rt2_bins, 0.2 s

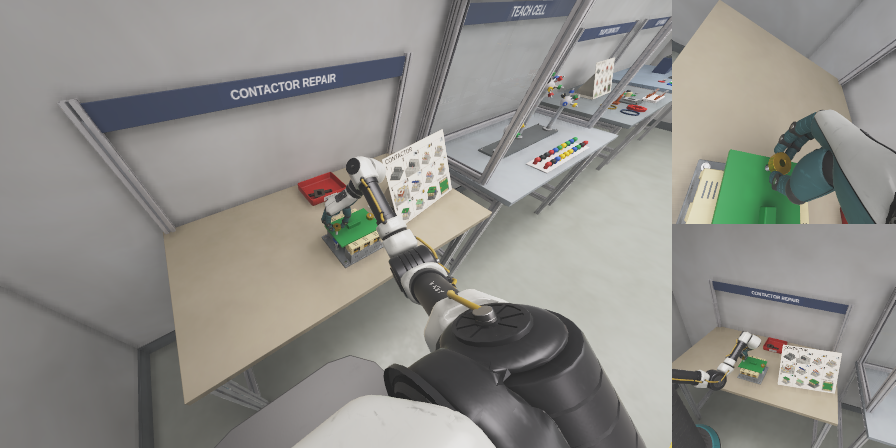R 516 -331 142, 1 0 -100, 32 95 0, 20, tips 15 30 124, 23 65 125, 6 65 125, -10 42 56, -22 42 51. Base. Head -32 46. Camera 61 -47 708, 59 -36 -72, -52 -85 0

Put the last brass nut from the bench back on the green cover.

0 128 128 125 128 128 128 242 128 128 128 128 128 128 128 128 128 128 128 128 128 128 128 128 128 128 128 128
